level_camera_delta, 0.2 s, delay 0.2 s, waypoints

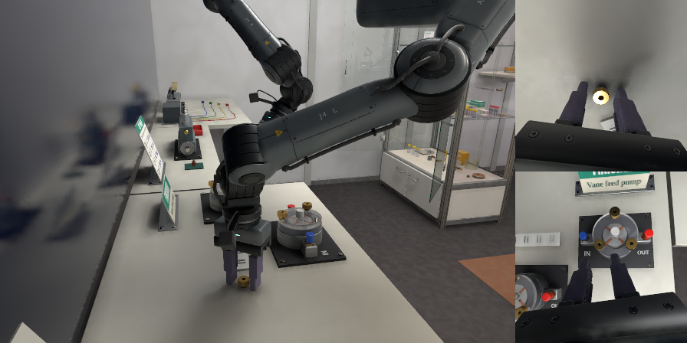R -6 298 988, -52 84 -18, -33 0 94, 29. L -31 432 623, -1 100 0, -91 -1 41, 40. Base. Camera 1299, 0 33 95, 100 1 0

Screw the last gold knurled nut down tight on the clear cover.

R500500500 L500500500499501500460 B500500500
